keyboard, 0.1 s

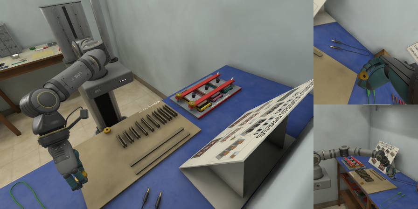R -240 391 183, 0 100 0, 42 0 -91, 21, tips 13 22 104, 20 54 105, 6 57 105. Base. Camera 1288, -6 64 76, 100 9 0

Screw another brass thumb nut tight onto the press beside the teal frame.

> a1 s1 x15 B 0 2 0.0
